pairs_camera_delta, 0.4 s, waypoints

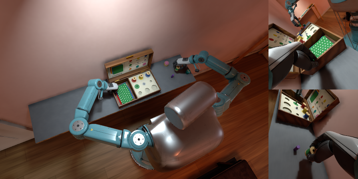R 350 -173 1235, -9 37 92, -94 -35 5, 23, tips 14 27 124, 21 65 126, 4 65 126. L -155 17 1140, -9 37 92, -90 36 -23, 0, tips 15 -37 124, 21 -52 126, 4 -53 125. Base. Camera 1136, 9 -38 -92

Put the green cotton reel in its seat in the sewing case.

R: position x=-63 y=+26 z=-45 rotation rx=-0.1 ry=-1.0 rz=-1.8 grip=-15 thumb thumb_x=+0 thumb_y=+9 thumb_z=-2 index index_x=-1 index_y=-6 index_z=-2 middle middle_x=+0 middle_y=-4 middle_z=-2 | L: position x=+0 y=+0 z=+0 grip=-1 thumb thumb_x=+2 thumb_y=-24 thumb_z=-10 index index_x=-2 index_y=+18 index_z=-8 middle middle_x=+0 middle_y=+6 middle_z=-3
